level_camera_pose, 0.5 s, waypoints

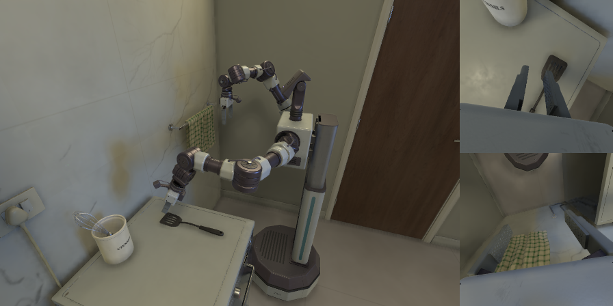R -19 446 1242, 0 100 0, -33 0 -94, 104. L -293 677 721, -47 88 1, 9 4 100, 29. Camera 1683, 0 48 88, 100 1 0
R495611561500600500467500406104 L427669430453588501509504600029

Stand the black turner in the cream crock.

R495612561500600500467500406104 L445691441508600497530501595029
